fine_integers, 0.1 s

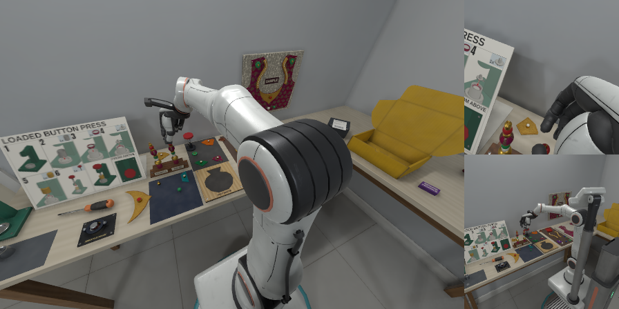R 648 128 191, 2 36 -93, 100 2 3, 9, tips 24 45 154, 25 89 156, 9 62 105, -14 57 94, -30 55 84. Base. Camera 16 118 595, 67 -34 -66, -45 -89 0
64820,12839,19097,-20020,-20588,-4119,911,2430,4501,15439,2475,8923,15606,872,6161,10471,-1405,5673,9354,-3006,5546,8432,0,0,0

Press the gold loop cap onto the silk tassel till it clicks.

63871,13799,19738,-21952,-19389,-3969,942,2421,4519,15428,2453,8880,15578,816,6173,10523,-1418,5731,9340,-2960,5553,8435,3,-2,-1
